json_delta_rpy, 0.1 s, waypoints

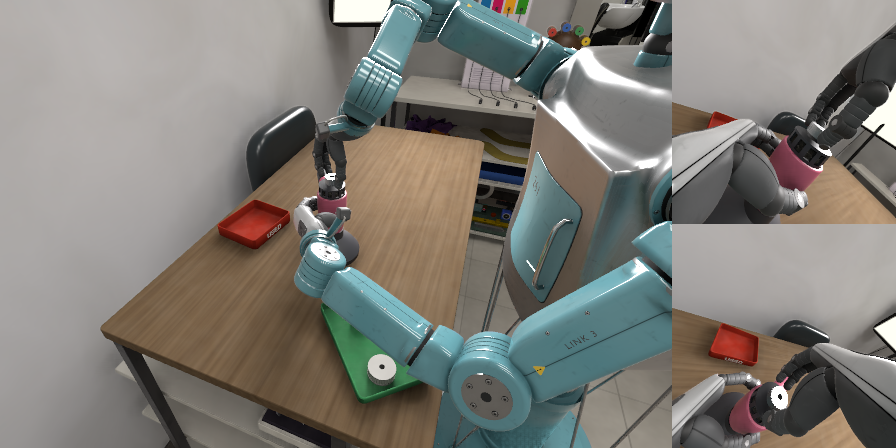R 516 -91 194, 1 0 -100, 57 -82 1, 41, tips 15 18 124, 24 75 125, 6 75 126. L 514 -92 117, -42 -88 -22, -90 43 0, 52, tips 15 -14 124, 21 -81 125, 4 -81 125. Base. Camera 425 541 541, 10 -80 -59, -99 -13 0

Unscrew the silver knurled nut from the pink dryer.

{"right": {"position": {"x": -0.2, "y": 0.9, "z": -0.3}, "rotation": {"roll": 0.0, "pitch": 0.1, "yaw": -25.7}, "thumb": {"thumb_x": 0.1, "thumb_y": -0.3, "thumb_z": -0.3}, "index": {"index_x": -0.3, "index_y": 0.5, "index_z": 0.3}, "middle": {"middle_x": 0.0, "middle_y": -0.7, "middle_z": -0.3}}, "left": {"position": {"x": 0.2, "y": 0.3, "z": -0.1}, "rotation": {"roll": 0.8, "pitch": -0.2, "yaw": -0.1}, "grip": 0.40, "thumb": {"thumb_x": 3.3, "thumb_y": -36.2, "thumb_z": -9.8}, "index": {"index_x": -0.6, "index_y": 24.9, "index_z": -5.0}, "middle": {"middle_x": 0.3, "middle_y": 15.0, "middle_z": -4.1}}, "base": {"forward": -0.3, "left": 0.0, "turn_left": 0.0}}
